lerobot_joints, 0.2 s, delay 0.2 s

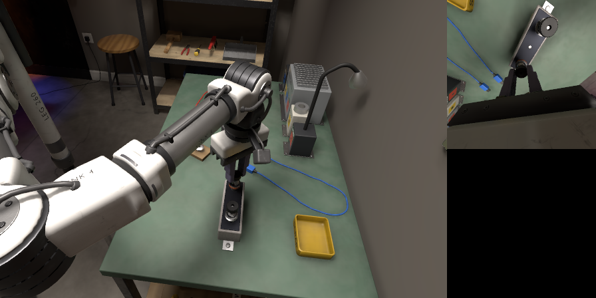R joints 36 91 -84 109 93 -95 -72, 689 152 959, -1 0 -100, -57 -82 0, 23. Torso joints 659. Base. Camera 782 -235 1408, -22 69 -69, 94 35 4
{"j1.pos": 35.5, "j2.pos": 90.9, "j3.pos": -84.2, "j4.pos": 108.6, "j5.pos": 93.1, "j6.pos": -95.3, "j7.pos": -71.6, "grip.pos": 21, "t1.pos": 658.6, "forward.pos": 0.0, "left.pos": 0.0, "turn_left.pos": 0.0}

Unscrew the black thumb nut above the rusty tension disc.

{"j1.pos": 35.8, "j2.pos": 90.2, "j3.pos": -84.0, "j4.pos": 108.9, "j5.pos": 92.3, "j6.pos": -95.1, "j7.pos": -122.8, "grip.pos": 12, "t1.pos": 660.5, "forward.pos": -0.1, "left.pos": 0.0, "turn_left.pos": 0.0}
